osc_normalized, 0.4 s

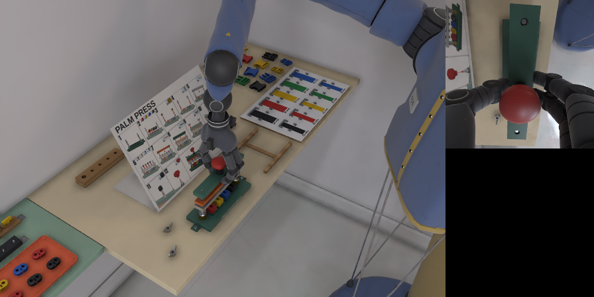R 651 -76 134, -1 1 -100, -84 54 2, 30, tips 0 -26 176, 15 26 178, -15 26 178. Camera 604 997 1156, 3 -76 -65, -100 -3 0

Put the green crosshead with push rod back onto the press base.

[0.000, -0.003, -0.090, 0.000, 0.000, 0.000, 0.81, 0.000, 0.000, 0.000, 0.000, 0.000, 0.000, 0.000, -0.008, -0.003]
